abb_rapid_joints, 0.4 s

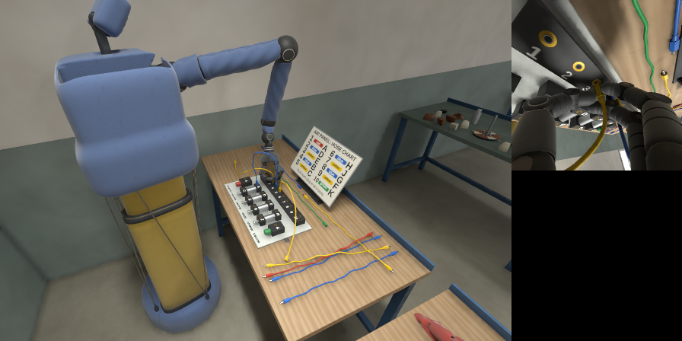R joints 60 120 -137 117 -46 -8 -144, -203 -649 916, -46 20 -86, -71 -67 22, 0, tips 0 -12 158, 15 16 163, -15 -3 155. Torso joints 923. Base. Camera -1199 85 1847, 70 -43 -57, -54 -84 -2
MoveAbsJ [60.0,120.0,-137.2,117.4,-46.4,-8.3,-143.9], vmax, fine, tool0;
g_MoveTo 0.0;
Set_thumb [0.0,-12.1,157.6];
Set_index [15.2,15.9,162.7];
Set_middle [-15.2,-3.1,155.2];
Set_torso [923.4];
Set_base [0.0,0.0,0.0];

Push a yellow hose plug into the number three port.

MoveAbsJ [61.2,119.5,-138.7,116.6,-46.2,-8.3,-144.1], vmax, fine, tool0;
Set_thumb [0.0,8.8,143.0];
Set_index [15.2,-8.7,148.3];
Set_middle [-15.2,-10.8,149.7];
Set_torso [922.3];
